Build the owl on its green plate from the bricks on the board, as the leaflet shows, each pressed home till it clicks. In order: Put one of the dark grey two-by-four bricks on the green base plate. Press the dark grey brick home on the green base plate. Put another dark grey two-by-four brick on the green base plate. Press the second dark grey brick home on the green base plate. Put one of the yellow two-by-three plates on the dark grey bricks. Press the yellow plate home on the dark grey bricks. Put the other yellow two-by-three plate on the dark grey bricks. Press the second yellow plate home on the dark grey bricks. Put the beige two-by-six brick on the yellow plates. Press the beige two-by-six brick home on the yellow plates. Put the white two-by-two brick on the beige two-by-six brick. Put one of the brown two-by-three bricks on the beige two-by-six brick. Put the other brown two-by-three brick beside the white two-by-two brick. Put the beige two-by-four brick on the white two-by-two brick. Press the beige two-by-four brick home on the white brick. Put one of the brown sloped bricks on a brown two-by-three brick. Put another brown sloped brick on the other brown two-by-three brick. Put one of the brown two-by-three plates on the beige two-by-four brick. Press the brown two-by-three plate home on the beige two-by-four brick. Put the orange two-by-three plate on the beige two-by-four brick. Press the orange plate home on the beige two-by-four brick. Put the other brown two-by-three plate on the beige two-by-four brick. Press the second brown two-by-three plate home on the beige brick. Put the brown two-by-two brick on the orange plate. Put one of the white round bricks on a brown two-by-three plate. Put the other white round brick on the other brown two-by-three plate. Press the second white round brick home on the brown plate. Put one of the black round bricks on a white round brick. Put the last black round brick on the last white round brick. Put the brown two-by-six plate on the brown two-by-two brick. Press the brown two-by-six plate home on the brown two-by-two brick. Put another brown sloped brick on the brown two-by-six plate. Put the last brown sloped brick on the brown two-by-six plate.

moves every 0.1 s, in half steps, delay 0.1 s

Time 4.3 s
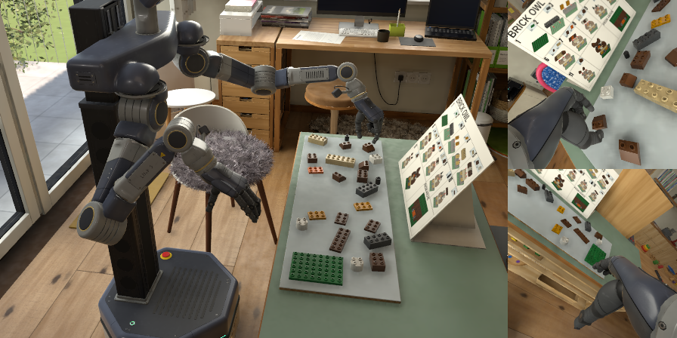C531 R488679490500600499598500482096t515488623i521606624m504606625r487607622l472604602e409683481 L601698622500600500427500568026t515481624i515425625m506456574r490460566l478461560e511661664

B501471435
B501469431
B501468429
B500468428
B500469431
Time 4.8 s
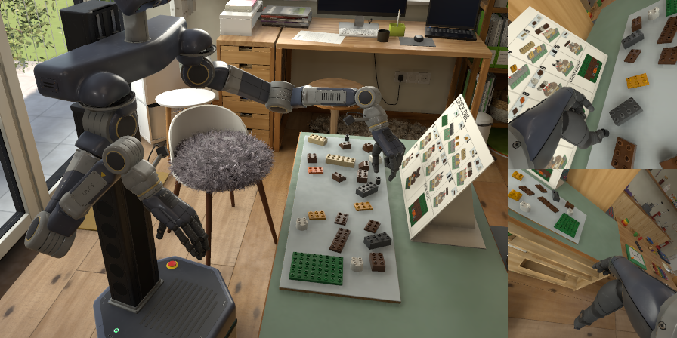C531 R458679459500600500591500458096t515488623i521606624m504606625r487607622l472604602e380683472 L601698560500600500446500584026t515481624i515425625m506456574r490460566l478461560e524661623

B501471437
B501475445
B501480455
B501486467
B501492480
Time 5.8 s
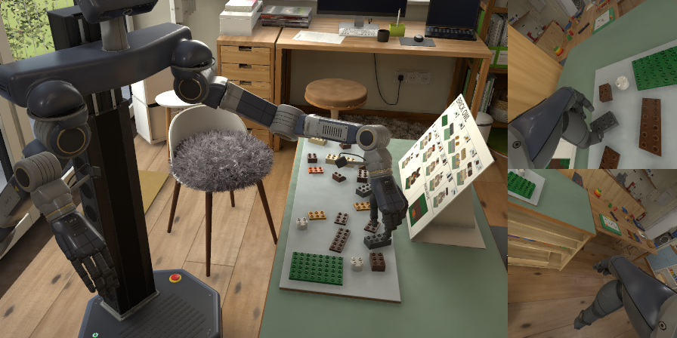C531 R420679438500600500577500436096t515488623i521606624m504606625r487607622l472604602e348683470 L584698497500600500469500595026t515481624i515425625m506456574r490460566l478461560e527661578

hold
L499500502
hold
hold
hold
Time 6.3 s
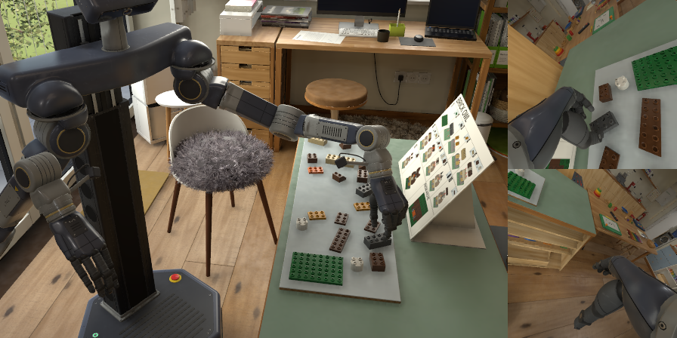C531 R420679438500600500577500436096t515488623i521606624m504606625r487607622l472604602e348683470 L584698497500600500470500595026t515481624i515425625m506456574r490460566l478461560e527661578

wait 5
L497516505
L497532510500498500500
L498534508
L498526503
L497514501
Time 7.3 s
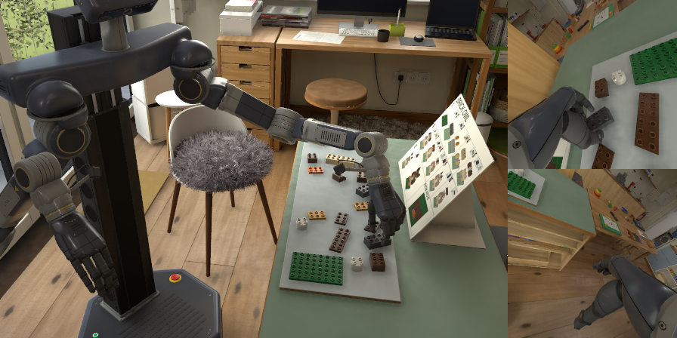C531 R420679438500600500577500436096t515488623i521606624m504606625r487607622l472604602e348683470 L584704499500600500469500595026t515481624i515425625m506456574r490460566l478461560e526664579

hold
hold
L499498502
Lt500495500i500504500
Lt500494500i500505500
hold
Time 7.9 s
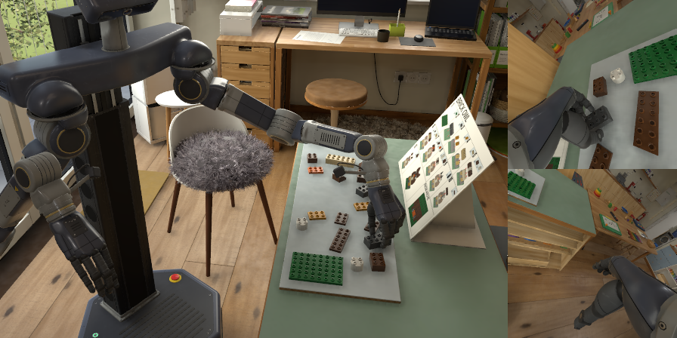C531 R420679438500600500577500436096t515488623i521606624m504606625r487607622l472604602e348683470 L584705498500600500469500595022t515479624i515427625m506456574r490460566l478461560e525664579

Lt500496500i500505500
Lt500496500i500505500
Lt500496500i500505500
Lt500496499i500504499r500500499l501500499
Lt501490497i501510497m500500497r500500497l501500498
Lt501484495i502516495l501500497
Lt501484495m500500497r500500497
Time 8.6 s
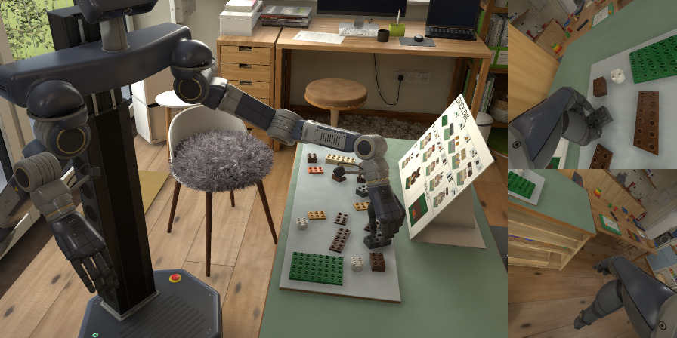C531 R420679438500600500577500436096t515488623i521606624m504606625r487607622l472604602e348683470 L584705498500600500469500595015t515474624i515432625m506456573r490460564l479461558e525664579

L499496502t501483496i502516496m500500497r500500497l501500497
L497480501m500500497r500500497
L494462499498502499500m500500497r500500497l500500498
L475456491498506499500m500500497r500500497l500500498
L452458480500512500500
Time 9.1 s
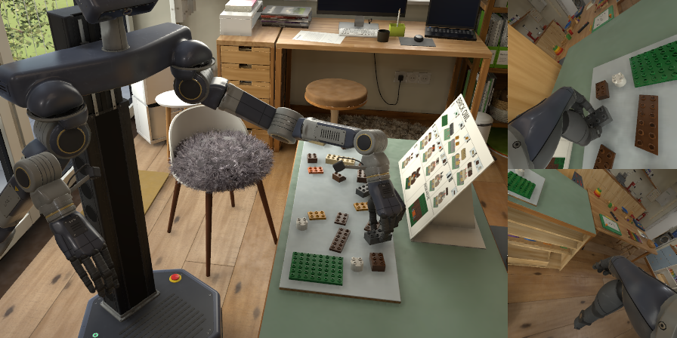C531 R420679438500600500577500436096t515488623i521606624m504606625r487607622l472604602e348683470 L583700498501600500470500595014t515473624i515432625m506456568r491460560l479461555e526663579

L428466469502520501500i503517495m500500497r500499498l500499498e501498498
L408476460500526500500e498504495
L399488455499528502500m500500497r499499498e494510490
L396496456501530503500
L396502456502532501500m500499498r499499499l500499499
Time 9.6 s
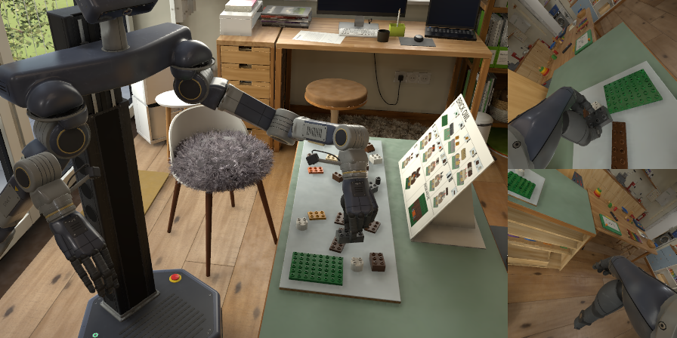C531 R420679438500600500577500436096t515488623i521606624m504606625r487607622l472604602e348683470 L560693487500600500491500600014t515473624i515432625m506456564r490459557l479460552e525664579

L400508458500530500500
L408514460499524502500
L420520467499520502500r500498499l500499499e491512479
L448524478500512500500
L474524490500506500500
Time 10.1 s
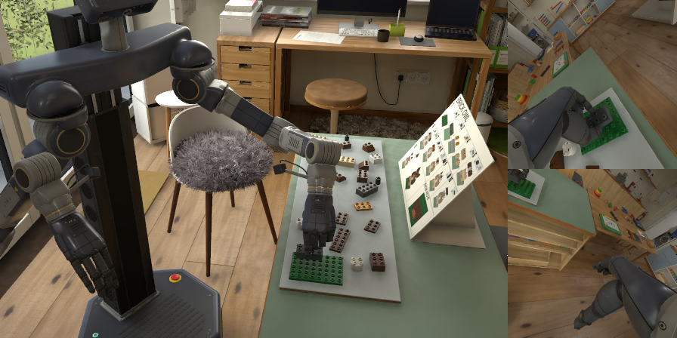C531 R420679438500600500577500436096t515488623i521606624m504606625r487607622l472604602e348683470 L535697476500600500515500599015t515473624i515432625m506455562r490458556l478458551e523668573

L489516499
hold
hold
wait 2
L500504500500498500500
L502508501500496500500
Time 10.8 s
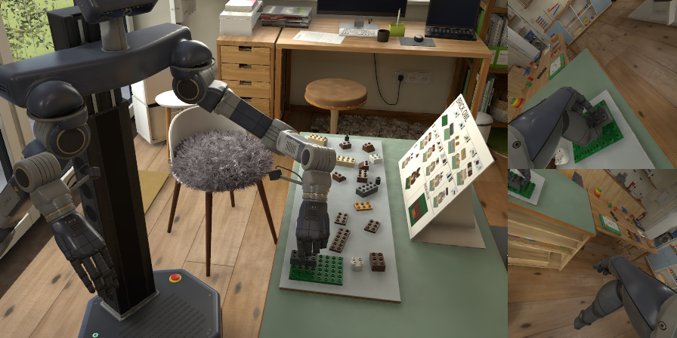C531 R420679438500600500577500436096t515488623i521606624m504606625r487607622l472604602e348683470 L533700476500600501517499599015t515473624i515432625m506455562r490457556l478458551e521670572

L501508503
L501506503
L499504502
L499504502
hold
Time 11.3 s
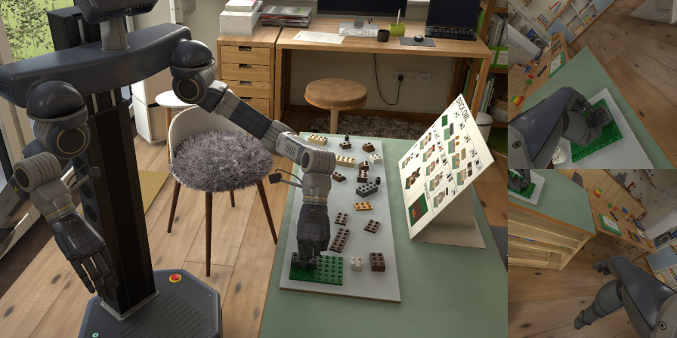C531 R420679438500600500577500436096t515488623i521606624m504606625r487607622l472604602e348683470 L534702475500600501515499599015t515473624i515432625m506455562r490457556l478458551e521671572

L499502502
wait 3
L499506502
L499510502
L499512502
L499514502500500500500
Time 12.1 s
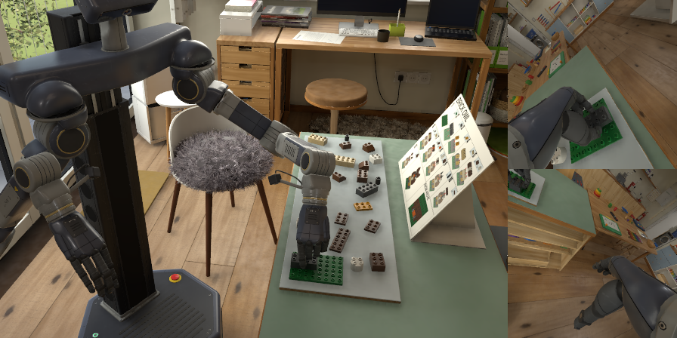C531 R420679438500600500577500436096t515488623i521606624m504606625r487607622l472604602e348683470 L533703475500600500515500599014t515473624i515432625m506455562r490457556l478458551e520672572

L499512502
L499508502
Lt503483495i502515496
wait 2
L499508502t501491498i501508498
L499506502t499500500i500501500
L499504502t500501500i500499500
L499502502t500502500i500497500
L499488502t500503500i500496500
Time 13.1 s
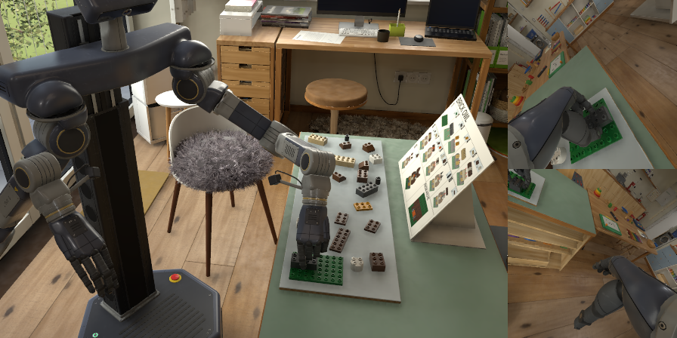C531 R420679438500600500577500436096t515488623i521606624m504606625r487607622l472604602e348683470 L534703475500600500515500599017t515475624i515431625m506455562r490457556l478458551e520672572

L499472502t500505500i500495500m500501503r500501502l500501501
L499466497i500497500m500502507r500503503l501503503
L504468489m500502507r500501505l500501504
L511482472m500500506r500501504l500501503
L517498461m500499505l501501505
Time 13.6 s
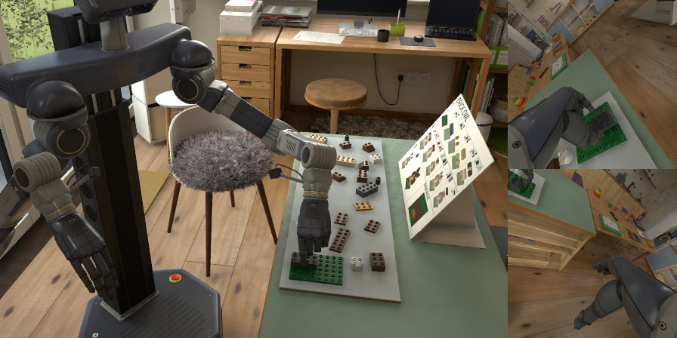C531 R420679438500600500577500436096t515488623i521606624m504606625r487607622l472604602e348683470 L534697474500600500515500599024t514480624i515426625m506457568r490459559l478460554e522669570

L511508472m500499504r500500502
L503512490r500500502l501500504
L499516502r500500502l500500502
L500520504r500500502e497504505
L500520504r500500502
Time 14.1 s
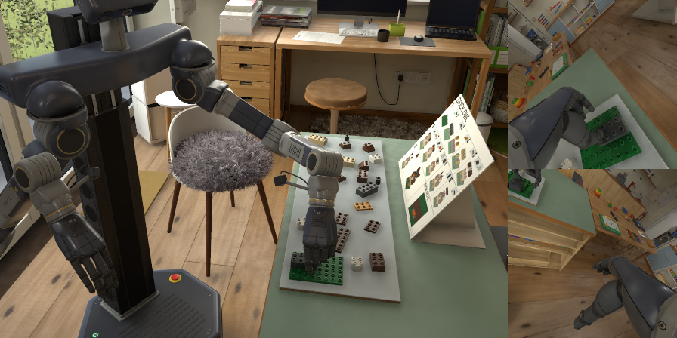C531 R420679438500600500577500436096t515488623i521606624m504606625r487607622l472604602e348683470 L536700468500600501515499599024t514481624i515426625m506456574r490459563l479461559e522667565

L500528504
L499534502t501500501
L501540503t502500501r500500501
L502542505
L502540505
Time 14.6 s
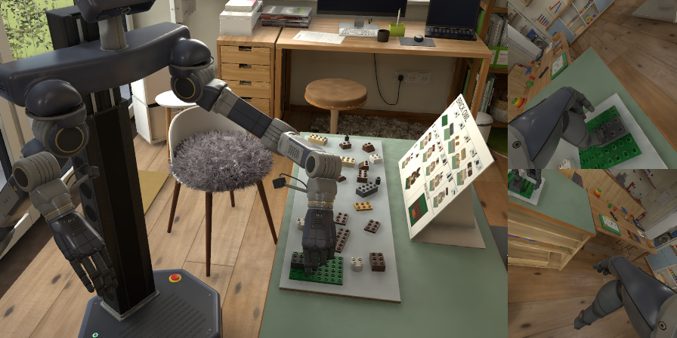C531 R420679438500600500577500436096t515488623i521606624m504606625r487607622l472604602e348683470 L536701468501600501515499599025t514482624i515426625m506456574r490459565l478461560e522666564

L502530505
L502518505
L500504504
L500488504
L497478505t501500501
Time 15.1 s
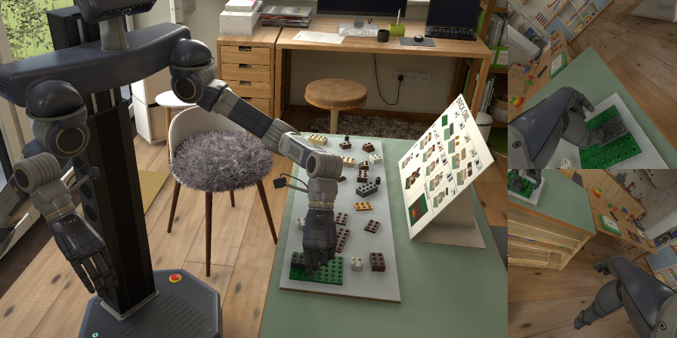C531 R420679437500600500577500436096t515488623i521606624m504606625r487607622l472604602e348683470 L536701468501600502515498599024t515480624i515426625m506456574r490459566l478461560e522666564

L491474504
L479480504t499500500
L471490507
L467502506
L469508506e498508508
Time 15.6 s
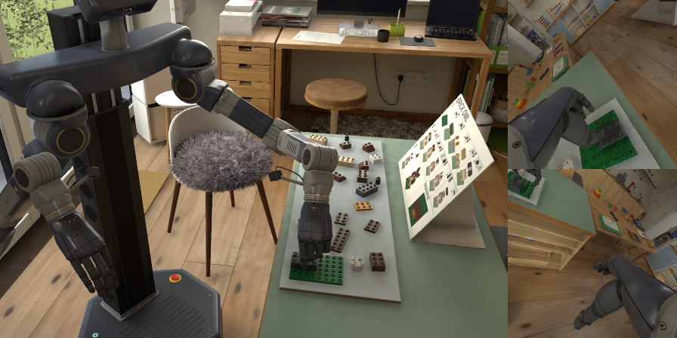C531 R420679438500600500577500436096t515488623i521606624m504606625r487607622l472604602e348683470 L533696469500600500515500599024t515480625i515426625m506456574r490459566l478461560e522667566

L482510504
L494514503
L499518502
L499520502
L499518502
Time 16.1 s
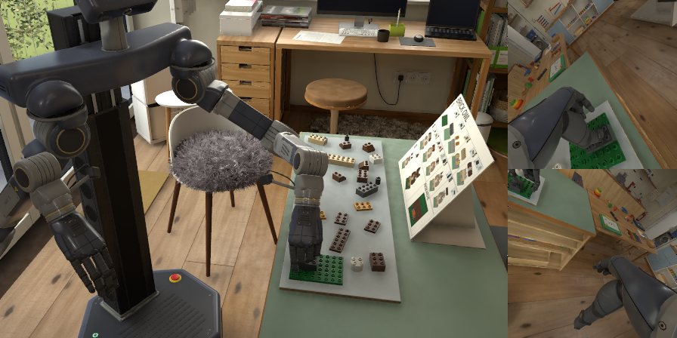C531 R420679438500600500577500436096t515488623i521606624m504606625r487607622l472604602e348683470 L528700469500600500515500599024t515480625i515426625m506456574r490459566l478461560e521669567

L499524502
L499532502t501500500
L501540503t501499500
L501542503
L500540504
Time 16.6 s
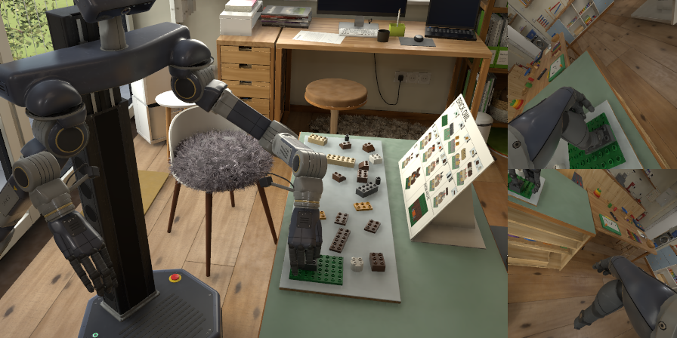C531 R420679438500600500577500436096t515488623i521606624m504606625r487607622l472604602e348683470 L528701469501600500515499599026t514482624i515426625m506456574r490459566l478461560e521669566

L500530504t501497501
L500518504
L500502504
L501488503t502498501
L499468502
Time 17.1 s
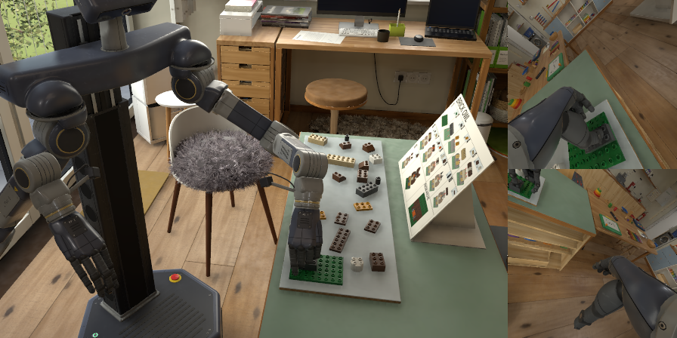C531 R420679438500600500577500436096t515488623i521606624m504606625r487607622l472604602e348683470 L528701469501600502515498599024t515481624i515426625m506456574r490459566l478461560e521669566

L498452503t500500499e512480502
L498466503t499501499
L499488502
L499498502
hold
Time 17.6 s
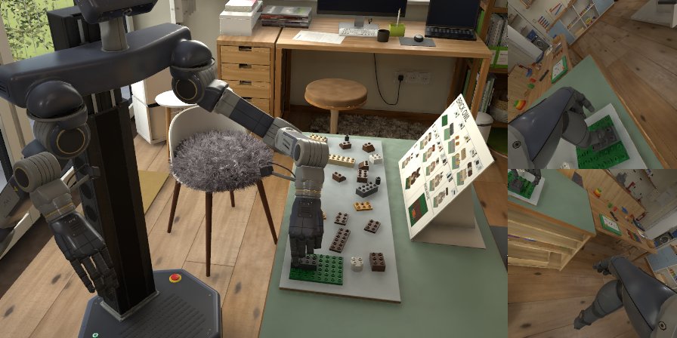C531 R420679438500600500577500436096t515488623i521606624m504606625r487607622l472604602e348683470 L528693469500600500515500599024t515480624i515426625m506456574r490459566l478461560e523666566

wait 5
L498500503
hold
hold
hold
L503484504t500501500i500498500
L506468510500498500500
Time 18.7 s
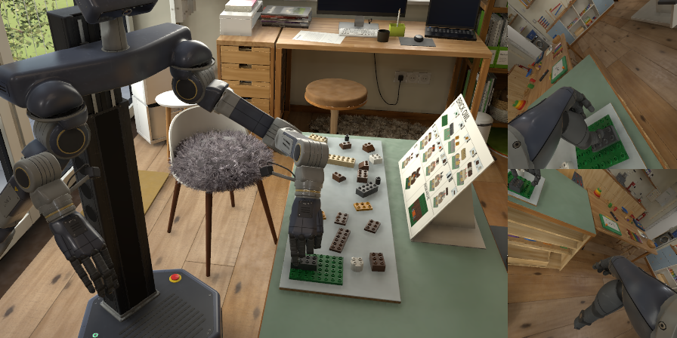C531 R420679438500600500577500436096t515488623i521606624m504606625r487607622l472604602e348683470 L528693469500600501515499599024t515481624i515426625m506456574r490459566l478461560e523666567

L520470534500494500500
L539478561500488500500
L556486584500484500500e504508566
L564490598500480500500e500510578
L568492604500474500500e493514578
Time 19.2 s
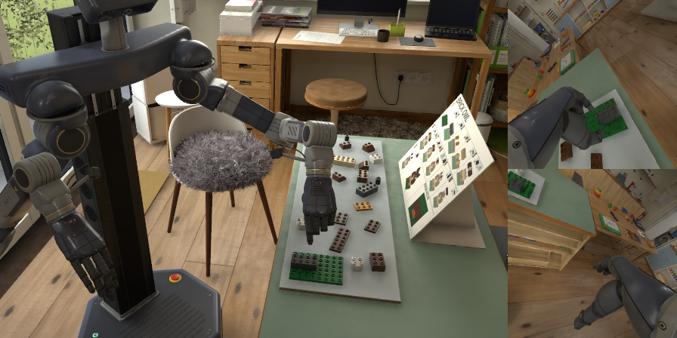C531 R420679438500600500577500436096t515488623i521606624m504606625r487607622l472604602e348683470 L539687484501600500505500600026t515481624i515424625m506456574r490459566l478461560e524666576

L568492607500472500500e488514574
L568494604500472500500e484512569
L568500604500470500500e483510564
L569504605502470501500
L568508604502470501500
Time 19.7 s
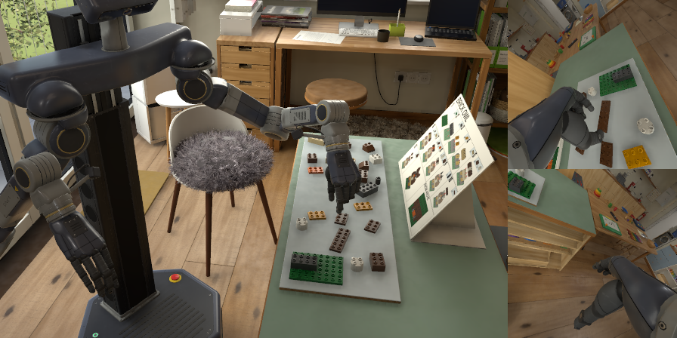C531 R420679438500600500577500436096t515488623i521606624m504606625r487607622l472604602e348683470 L558686513500600500477500597026t515481624i515424625m506456574r490459566l478461560e520670597

L567514602500470500500
L569518603500472500500e477506545
L568518604501474498500e482500540
L567518602501474498500e484500532
L562522594500478500500e486498524
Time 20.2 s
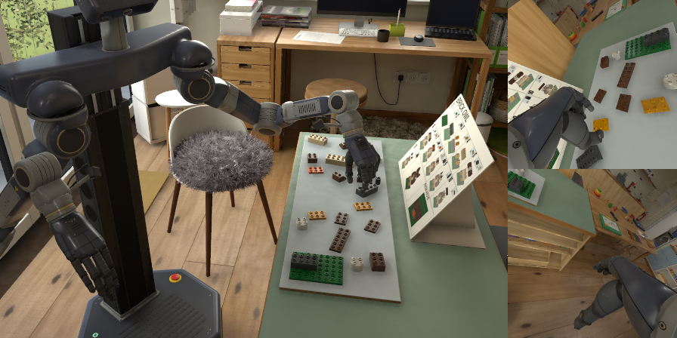C531 R420679438500600500577500436096t515488623i521606624m504606625r487607622l472604602e348683470 L577691542500600500452500587026t515481624i515424625m506456574r490459566l478461560e514672610

L555522586500482500500
L537522560501488498500
L519522531501494498500
L507512513
L500502504
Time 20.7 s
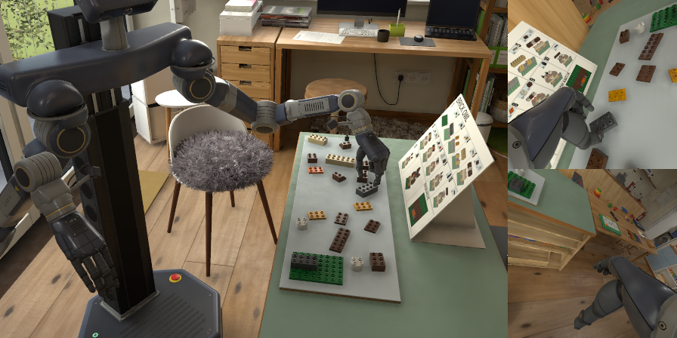C531 R420679438500600500577500436096t515488623i521606624m504606625r487607622l472604602e348683470 L588697559500600500441500581026t515481624i515424625m506456574r490459566l478461560e511673614

hold
hold
L498500499
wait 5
L497496501
hold
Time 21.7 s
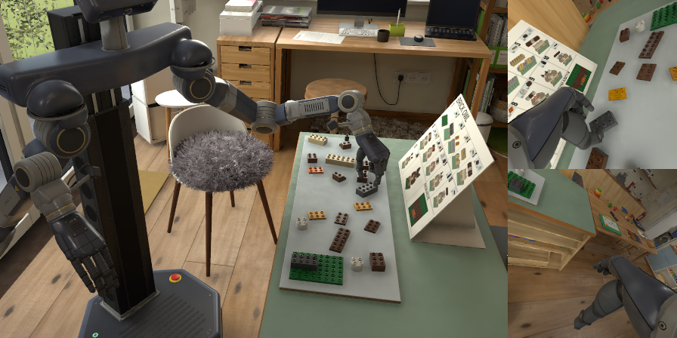C531 R420679438500600500577500436096t515488623i521606624m504606625r487607622l472604602e348683470 L588697559500600500441500581026t515481624i515424625m506456574r490459566l478461560e511673614

hold
hold
L500518500
L501536503
L501536503
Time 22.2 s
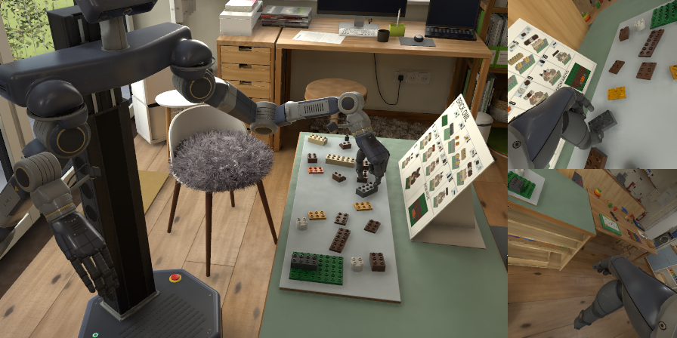C531 R420679438500600500577500436096t515488623i521606624m504606625r487607622l472604602e348683470 L588700559500600500441500581026t515481624i515424625m506456574r490459566l478461560e510674614

L499528502
L498514499500500500500
hold
hold
L499498502
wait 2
Lt500495500i500504500
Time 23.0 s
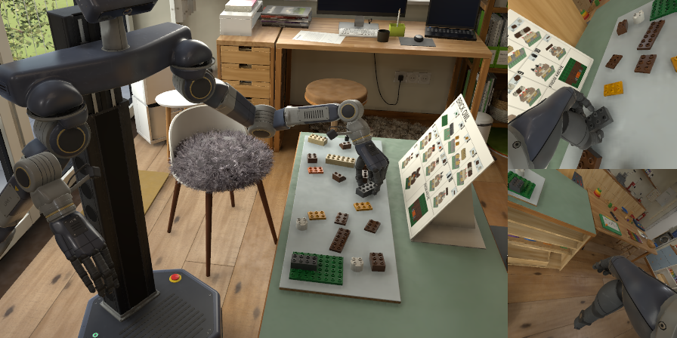C531 R420679438500600500577500436096t515488623i521606624m504606625r487607622l472604602e348683470 L589705559500600500441500581026t515481624i515424625m506456574r490459566l478461560e509676613

hold
Li500504500
Lt500497500i500504500
Lt500497500
Li500504500
Lt500497500i500504500
Lt500498500i500502500
Lt501491498i501508498m500500498r500500498l500499498
Lt501485496i502514496m500500497r500500497l501500497
L497488501t501484496i502515496m500500497r500500497l501499497
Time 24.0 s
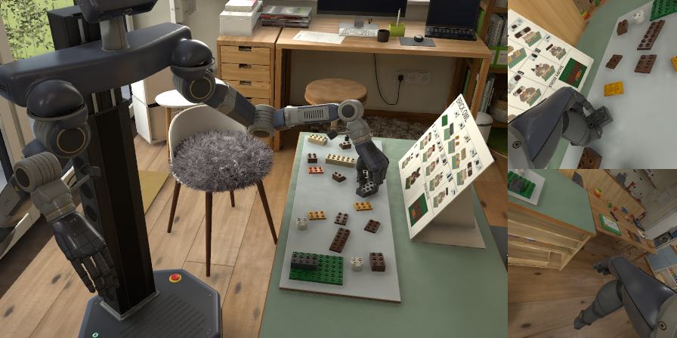C531 R420679438500600500577500436096t515488623i521606624m504606625r487607622l472604602e348683470 L589705559500600500441500581016t515475624i515431625m506456573r490459566l478461559e509676613

L497470498500502500500t501483496i502516496m500500497r500500497l501499497
L490456481500506500500t501484496m500500497r500500497
L476452452500512500500m500500497r500500497l500500498e521480496
L463458422500518500500m500500497r500500497l500500498e524482486
L453468400500524500500e527488469
